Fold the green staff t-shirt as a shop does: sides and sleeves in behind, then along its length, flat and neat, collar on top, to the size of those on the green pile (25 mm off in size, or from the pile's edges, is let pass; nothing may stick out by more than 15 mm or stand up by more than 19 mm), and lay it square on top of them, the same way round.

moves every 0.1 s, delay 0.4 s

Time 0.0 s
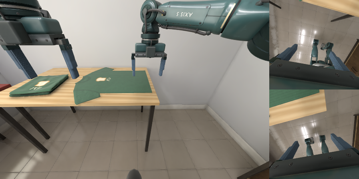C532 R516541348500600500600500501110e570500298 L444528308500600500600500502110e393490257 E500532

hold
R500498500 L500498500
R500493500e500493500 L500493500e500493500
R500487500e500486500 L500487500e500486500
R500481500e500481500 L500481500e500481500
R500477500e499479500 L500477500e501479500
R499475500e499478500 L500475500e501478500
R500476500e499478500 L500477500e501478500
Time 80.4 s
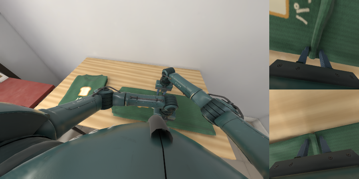C549 R553644359500600500598500480036e579578290 L544642304503600500598497479036e467584308 E512550

hold
hold
hold
R501505500499500500495 L499505500500500501495
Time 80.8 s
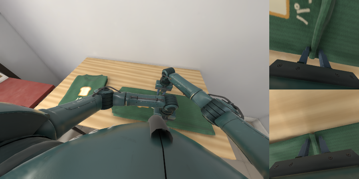C549 R553644359500600501598500480032e579578289 L544642304502600500598498479032e467584308 E512550

hold
R500506499
hold
R500505499500500500496 L499505501499500500496
hold
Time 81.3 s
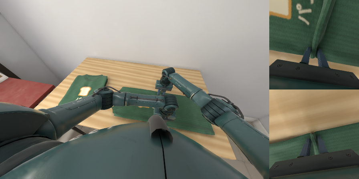C549 R554644360500600500598500480024e579578290 L544642304502600500598498479024e467584308 E512550

hold
hold
R500505499499500501495 L499505500500499501495
hold
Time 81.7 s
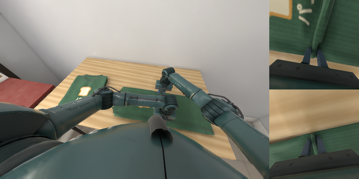C549 R553644359500600500598500480020e579578290 L545642304502600500598498479020e467584308 E512550

hold
R500506499500500500500
R500506499500500500495 L499505500500500500495
hold
hold
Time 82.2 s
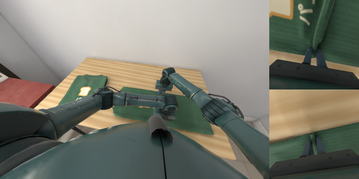C549 R553644359500600500598500480016e579578290 L545642304502600500598498480016e467584308 E512550

L498505501499500501500
R501506499499500500494 L498505501499500501494
R501506499499500500494 L499505500500500501494
L499505500
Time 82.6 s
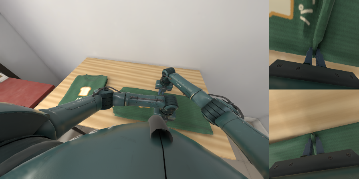C549 R553644359500600501598500480012e579578290 L545642304503600500598497480012e467584308 E512550

hold
L499505500499500500500
hold
hold
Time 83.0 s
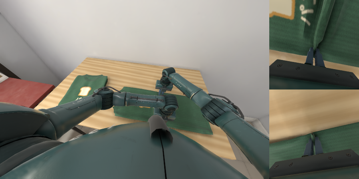C549 R554644359500600500598500480008e579578290 L544642304502600500598498480007e467584308 E512550

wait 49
R499502500 L499501500
R499499499 L499498500
R500494500 L500493500500500501500
R500490500 L500489500
R500487500 L500487500
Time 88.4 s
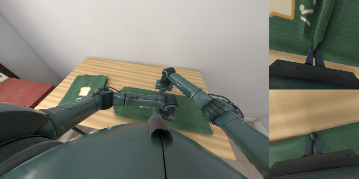C549 R554644359500600500598500480008e579578290 L544642304502600500598498480007e467584308 E512550

R500486500 L500486500
R500484500 L500484500500500501500
R500482500 L501482500
R500481500e503497500 L501481500
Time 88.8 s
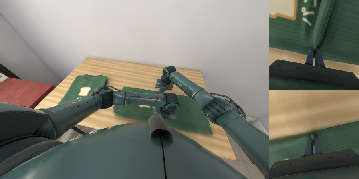C549 R553641359500600500598500480008e580577289 L544639303502600500598498480007e467583309 E512550

R500481500 L500480500
R500481500 L500480500e502490506
R500479500 L501480500500500501500
R500478500 L501479500
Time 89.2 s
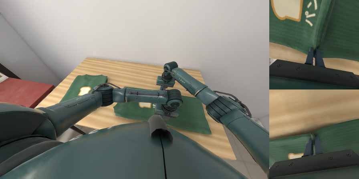C550 R553633359500600500598500480008e582575290 L544631303501600500598499480007e467581310 E512550

R501478500 L500478500
R501479500 L500478500
R500479500 L501478500e502485508
R500479500 L501478500e502478511
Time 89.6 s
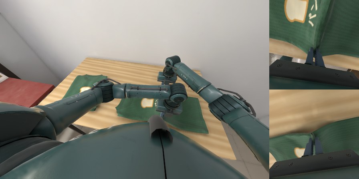C550 R553624359500600500598500480008e584573290 L544622303500600500598500479007e468577312 E512550

R500479500 L501478501499499500500e501477510
R500480500 L501479501e500476509
R500481500 L501480500e500475509
R500481500 L501481500500500499500e500477508
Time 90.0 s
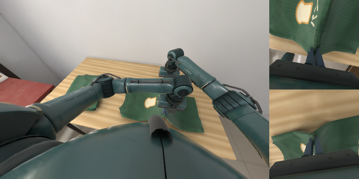C550 R554614359500600500598500480008e586569292 L544612303500600501598500479007e470572315 E512550

R500483500 L500482500e500483505
R500484500e504487503 L500484500e501488503
R500485500e504486503 L500485500e501486504
R500488500e503489502 L501487500e501485503
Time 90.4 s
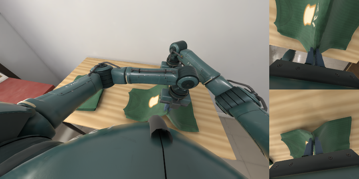C550 R554605359500600500598500480008e586566293 L544603303500600500598500480007e470561319 E512550

R500490500e502491502 L501488501e501486502
R500491500e503491502 L500490500e501490501
R500492500e503492501 L500492500
hold
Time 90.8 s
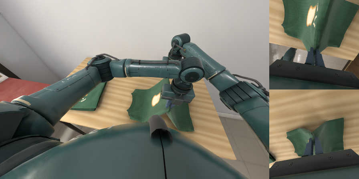C550 R553598359500600500598500480008e588561294 L544596303500600500598500480007e470554321 E512550

hold
hold
hold
hold
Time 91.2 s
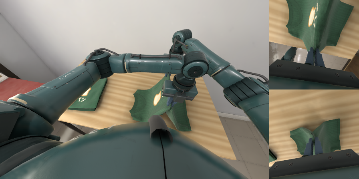C550 R553594359500600500598500480008e589557295 L544592303500600500598500480007e471550322 E512550

R499499499
hold
hold
hold
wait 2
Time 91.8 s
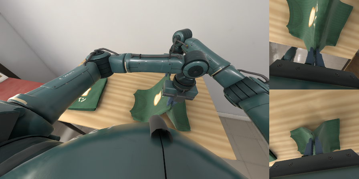C550 R553594359500600500598500480008e589557295 L544593303500600500598500480007e471549322 E512550

hold
R500497500 L500497500
R500494500e502492501 L500493500
R500491500e503489501 L500491500
R500490500e502490501 L500491500e501489502
R500490500e502490501 L501491500e500485502
R501489500e502489501 L501490500e501486502
R500489500e502489501 L501488499e500489501
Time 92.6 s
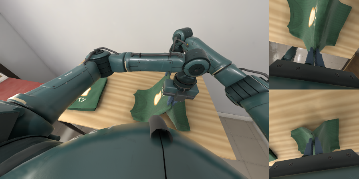C550 R553593359500600500598500480008e589555295 L544591304500600500598500480007e471549322 E512550

R500488500e501489502 L500488499
R500487500e501489501 L500487500
R500486500e501488501 L500487500
R500486500e501486501 L500486500
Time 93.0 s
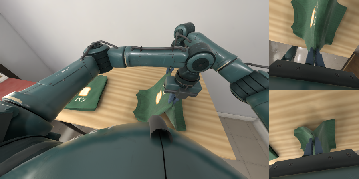C550 R553588359500600500598500480008e590551296 L544587303500600500598500480007e471544322 E512550

R500486500e501486501 L501485500e500487501
R500485500e500485501 L501485500500500499500e498480500
R500485500e500484501 L500485499e498482500
R500485500e500487501 L500484500
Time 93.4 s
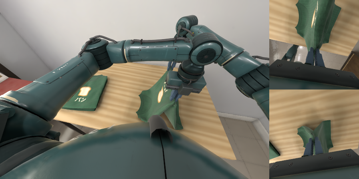C550 R553583359500600500598500480008e591546296 L544582303500600500598500480007e471540322 E512550

R500485500e498490501 L500484500
R500485500e498487500 L500484500e499486499
R500484500e499483500 L500484500e498481498
R500484500500500499500 L500484500e498484498
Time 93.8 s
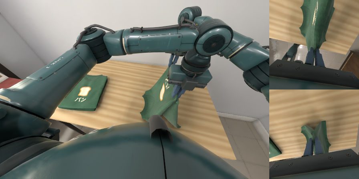C550 R553576359500600500598500479008e591539296 L544575303500600500598500479007e471533322 E512550

R500485500 L501484500e500489498
R500486500e498487500 L501484500e502490497
R500486500e499484499 L500485500e499486497
R500486499e498487499 L500486499e498484497
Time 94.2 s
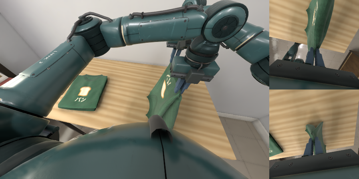C550 R553569359500600500598500479008e591533296 L544568303500600500598500479007e471527322 E512550

R500486499 L500486500500500499500e498485497
R500487500 L500487500e499489497
R500488501e497491499 L500488500
R500489500e497488499 L500489500
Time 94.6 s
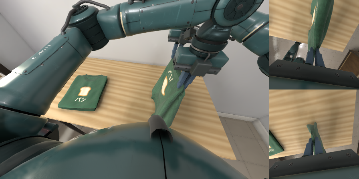C550 R553562359500600500598500480008e590527296 L544561303500600500598500479007e471521320 E512550

R500489500e497488499 L500489500
R501491500500501500500 L498490500500501500500
R501491500500503501500 L496491501500503500500e496489498
R503492500500506501500 L492491503500506501500e492485497
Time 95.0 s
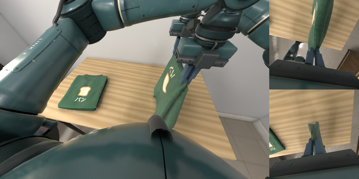C550 R553557359500600500598500480008e589523296 L544556303500600500598500479007e471516319 E512550

R505491500500508501500 L489491504500508501500e490489499
R506492499500511501500 L485492505500511501500e486490500
R506492498501514502500 L482492507501514502500e483488500
R507493497501515502500 L480493509501515502500e482491501
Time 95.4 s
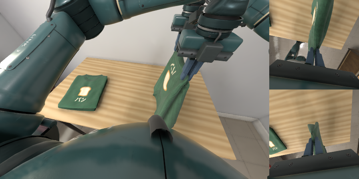C550 R554553359499600500597501478008e588520295 L543552304500600500597500477007e470513318 E512550

R508493496501517502500 L478493510501516502500e480491500
R507495495501518502500 L478494513501517502500e479490499
R506495495501518502500 L478494513501518502500e480494500
R505495494502517502500 L479495514502518502500e481495500
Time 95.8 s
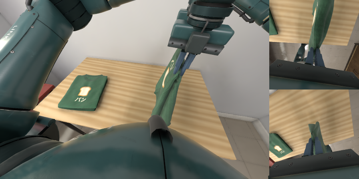C550 R556549358497600501591503459008e590518294 L536548307497600501591503459007e464508318 E512550

R505496493502517502500 L480496515502517502500e481493498
R504497492502516502500 L481497515502516502500e483496499
R503498493501515502500 L483498514502515502500e485500501
R502498493501514502500 L485499515502514502500e485497499
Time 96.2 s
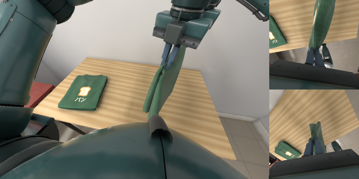C550 R559547356495600504577507436008e594518292 L526546312495600504577506436007e455504318 E512550

R501498493502514501500 L486499515502514501500e485494496
R500498493502514501500 L486498514502514501500e485497498
R499498493502513501500 L486498515502513501500e487502500
R499499493502513501500 L487500516503513501500
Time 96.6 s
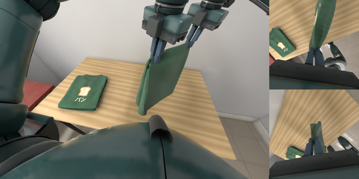C550 R561546353493599509559511420008e600518288 L518545319494599508559511420007e447503318 E512550

R499500493502513501500 L488500516503513501500
R498499493502512501500 L489499516502512501500
R497499493502512501500 L490499515502512501500
R497499493502512501500 L491499515503512501500
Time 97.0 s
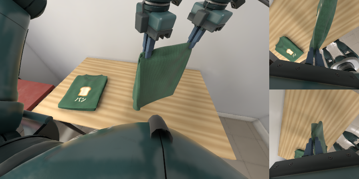C549 R561545350494599513541514410008e604517286 L512544326494599513542514410007e441502317 E512550

R496500493501511500500 L491499515503511501500
R496500493501511500500 L492499515502511500500
R495499494502511500500 L492500514502511500500
R496499494502510501500 L493500514502510500500
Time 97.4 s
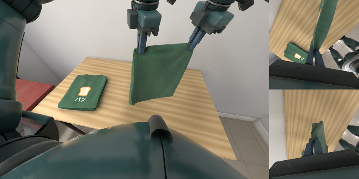C550 R560545347496598518523518404008e607517283 L508543333496598517523518404007e436504318 E512550

R495499494502509501500 L494500513502510500500
R495499495502509500500 L495500512502509500500
R495500495501509500500 L495500512502508500500
R495500495501508500500 L495499511502508500500
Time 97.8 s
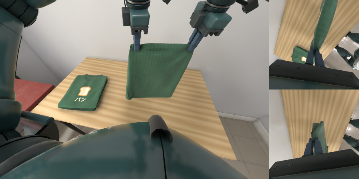C550 R558544344499598521507521402007e608517282 L504543339498598521507521402007e432506318 E512550

R495500496501508500500 L496499510502508500500
R496500496501507500500 L496500509502507500500e495500499
R496500496501506500500 L497500509501506500500e496500499
R496500497501506499500 L498500508501506500500e497501500
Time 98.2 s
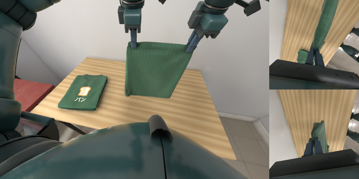C550 R556544341501597523494523403007e608516282 L502543345502597523494523403007e429508318 E512550

R496500498501505499500 L498500507501505500500
R498499498501503500500 L498500504501503500500
hold
hold
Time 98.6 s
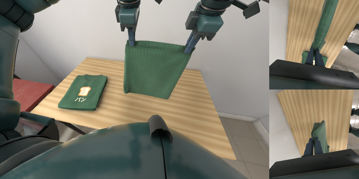C550 R554545340504597525484525405007e607515282 L501543349504597525484525405007e427509318 E512550

R500500500
hold
hold
hold
